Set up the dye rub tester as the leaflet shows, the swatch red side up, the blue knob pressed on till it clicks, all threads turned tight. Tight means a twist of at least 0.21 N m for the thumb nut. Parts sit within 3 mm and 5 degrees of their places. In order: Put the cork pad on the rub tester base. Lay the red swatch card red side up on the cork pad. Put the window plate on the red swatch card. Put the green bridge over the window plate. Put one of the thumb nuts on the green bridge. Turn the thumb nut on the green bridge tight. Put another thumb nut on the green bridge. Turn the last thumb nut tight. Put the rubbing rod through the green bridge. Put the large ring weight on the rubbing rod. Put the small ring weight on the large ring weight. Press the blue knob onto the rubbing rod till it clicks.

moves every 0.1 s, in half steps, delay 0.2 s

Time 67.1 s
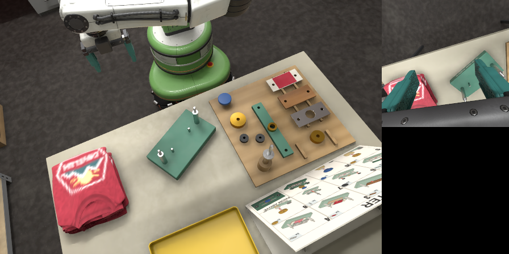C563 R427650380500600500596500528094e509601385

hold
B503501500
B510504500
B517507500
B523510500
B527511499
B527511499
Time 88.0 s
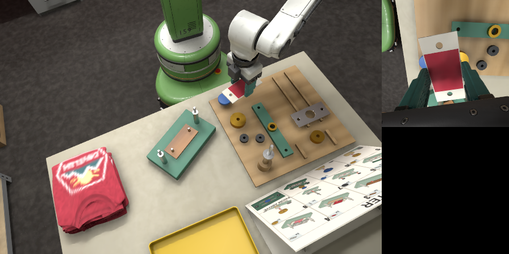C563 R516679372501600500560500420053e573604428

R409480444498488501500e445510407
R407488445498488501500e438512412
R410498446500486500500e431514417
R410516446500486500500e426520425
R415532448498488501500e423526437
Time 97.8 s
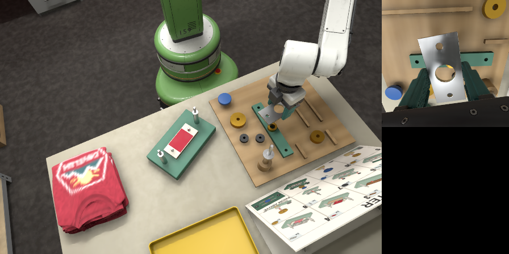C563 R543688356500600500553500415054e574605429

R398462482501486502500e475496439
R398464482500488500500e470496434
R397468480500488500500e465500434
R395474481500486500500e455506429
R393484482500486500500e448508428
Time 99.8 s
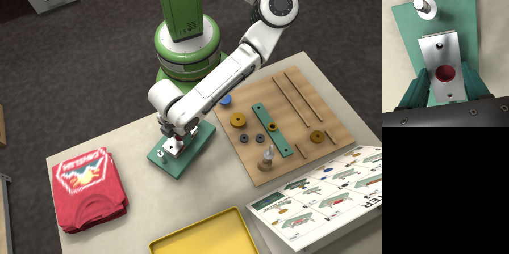C563 R467700342500600500580500440054e534621386

hold
R500500500500498500500
R501504502
R501508502
R500510500
R500510500
R500508500
R500508500
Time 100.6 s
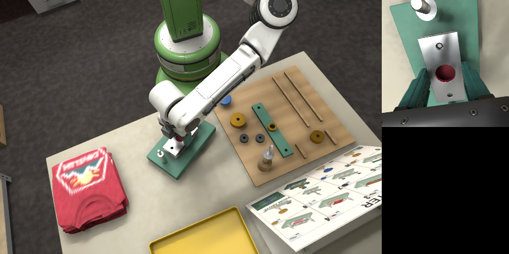C563 R467702342500600500580500440054e534622387

R500508500
R500508500
R500506500
hold
hold
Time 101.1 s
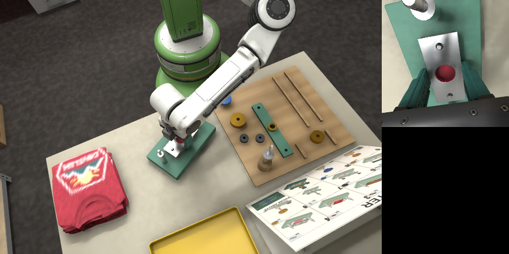C563 R467705342500600500580500440054e533624387

R501498502500500500511
R501500502
hold
hold
hold
R500486500
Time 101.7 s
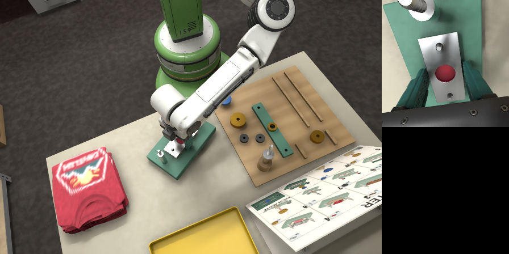C563 R467706342500600500580500440063e533624387

R504466500500498500500
R527458503500488500500e532478505
R557464509500476500500e551482524
R575476513500468500500e559490540
R581486513500466500500e558494547
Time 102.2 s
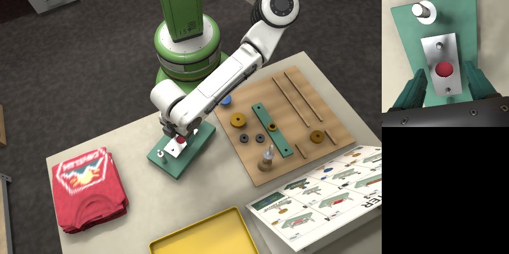C563 R468701342500600500581500441065e536622388

R583494512500466500500
R584498514500464500500
R584500514502464499500
R583502512502466499500
R583504512500466500500e538498552
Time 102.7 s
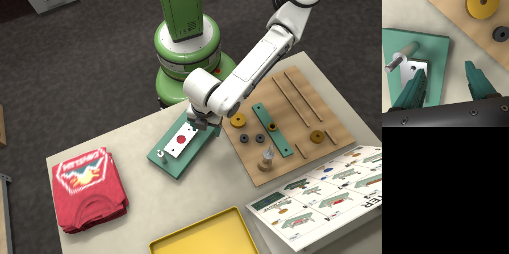C563 R491697346500600499596500472065e551621401

R584506514500464500500e536496553
R584506514500464500500e532498552
R583508512500466500500
R583512512500466500500
R583514512500466500500
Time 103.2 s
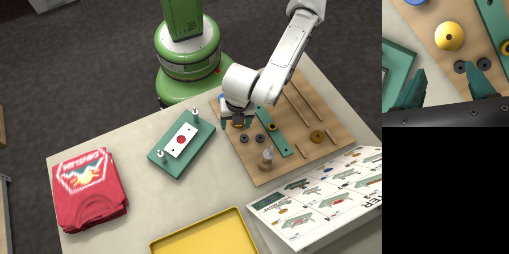C563 R514698350500600500600500505065e561621415

R580514513500468500500
R574516511500470500500e512502534
R561520510499480498500
R543520508499492498500
R520514503500498500500
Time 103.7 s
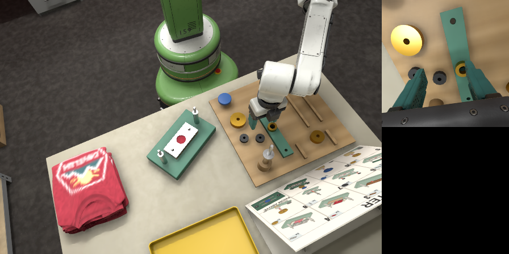C563 R536702353499600500594501535065e566622428

R507506502
hold
hold
R500500500500500500487
hold
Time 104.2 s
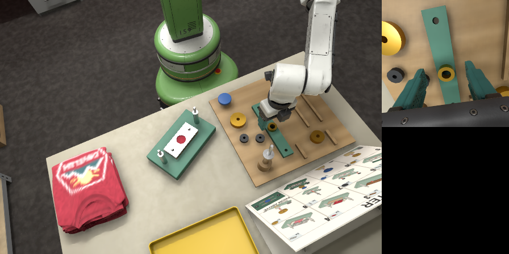C563 R542705354500600500592500539065e566623430

R500498500
hold
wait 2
R500500500
R500508500
R500520500
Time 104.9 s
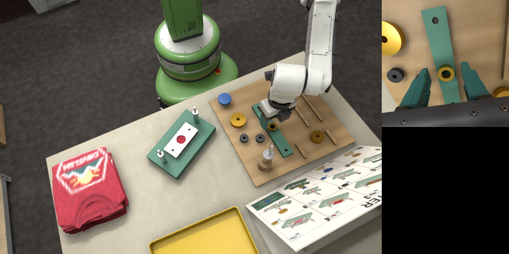C563 R542705354500600500592500539052e566623430

R500528500
R498530501
R498526501
R500520500
R500510500
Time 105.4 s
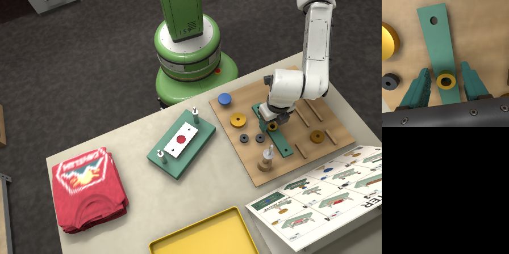C563 R542710354500600500592500539052e564626430

hold
hold
R500500500502500499477
hold
hold
hold
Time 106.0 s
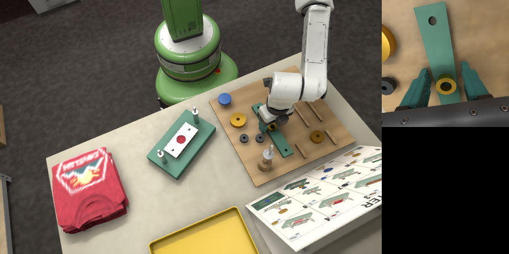C563 R542713354500600500592500539052e563627429

hold
hold
hold
hold
R501498502
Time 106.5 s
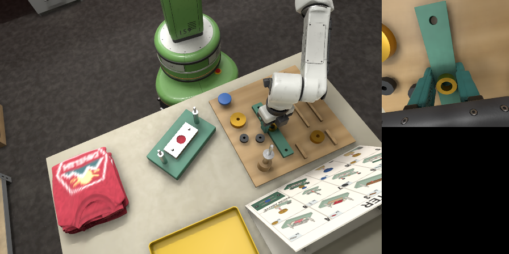C563 R542713354500600500592500539036e563627429

R501490502500500500490
R500484500
hold
hold
R498496501
hold
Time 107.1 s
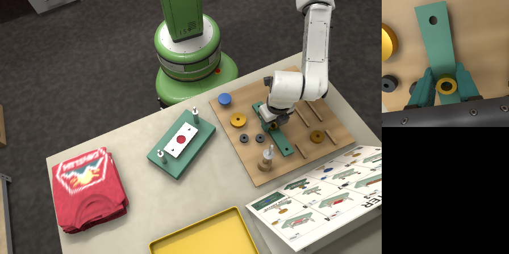C563 R542712354500600501592500539036e564627429

R500496500
hold
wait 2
Re496510506
Re483534517
Re471552526
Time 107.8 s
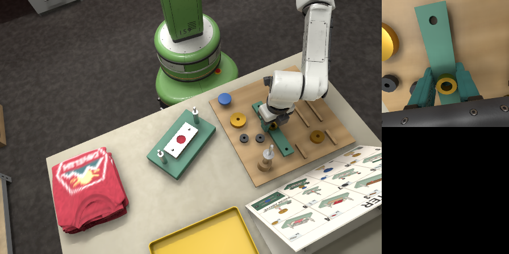C563 R542711354500600501592500539036e564627429

R500498500497500499500e465556526
Re461554521
Re457554516
Re454552513
Re450548510
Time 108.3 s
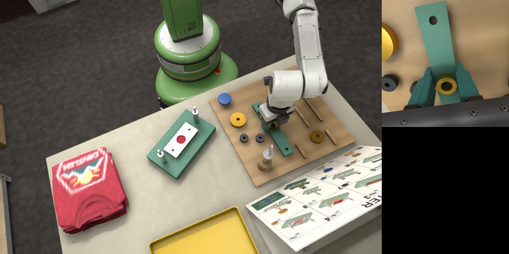C563 R542711354500600500592500539036e556639435

Re449546506
Re452540503
hold
Re489508498
hold
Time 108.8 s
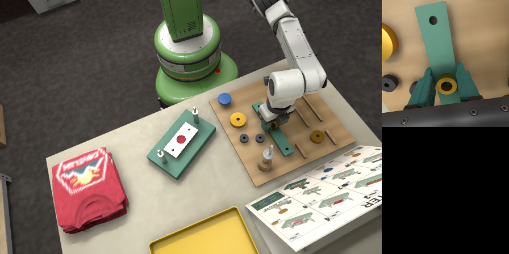C563 R542711354500600500592500539036e543652438

R500498500500500500500
hold
R500492500
R498468501
R498442501500502500500
R494416500500510500500
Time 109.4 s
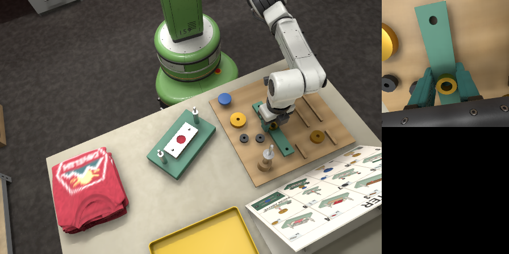C563 R542711354500600500592500539036e542653438

R487398499500518500500
R482388496500522500500e549452478
R477388496500524500500e569426473
R469390497500526500500e575408466
R463394497501526502500e568400460
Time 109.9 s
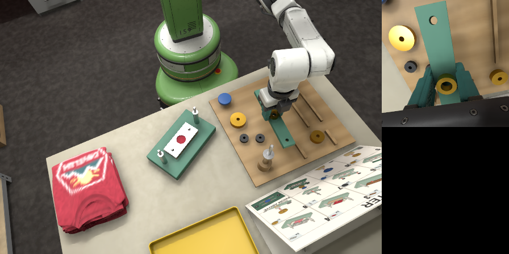C563 R540691354500600499595500530036e549646435

R454396496503524501500e557394453
R446398492500524500500e546388447
R437404491500526500500e536384442
R431410491501526502500e521382437
R422418490501524502500e507380433
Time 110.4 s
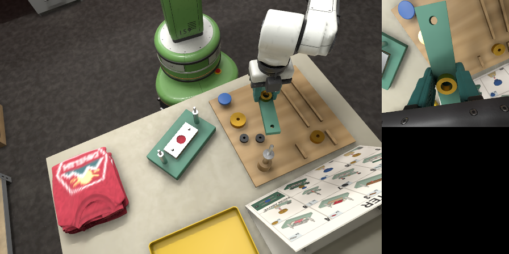C563 R530663353501600500600499507036e566619424

R415426489501524502500e490404431
R405438486500524500500e470440426
R398454484500524500500e458446422
R393476486500524500500e453448424
R393500486499524503500e441476426
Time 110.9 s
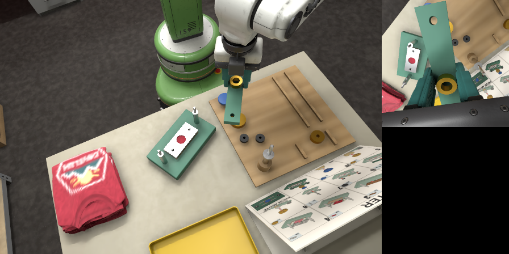C563 R507640349501600500598499482036e566593405

R399530486499526503500e440512437
R410556488500526500500e442530447
R426576491500524500500e446538458
R442590494498524501500e456548474
R459600494498524501500e465560487
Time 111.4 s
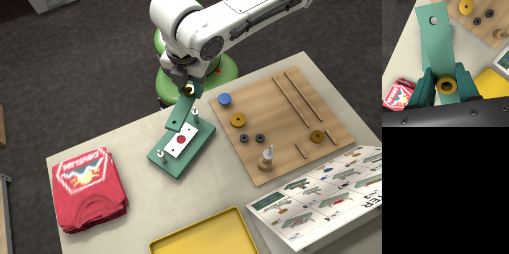C563 R482642346500600500592500461036e551590387

R471604496500522500500e471568498
R482600498500516500500e479564506
R491590499498510501500e486550509
R496568500e492534507
R498544501e496522506
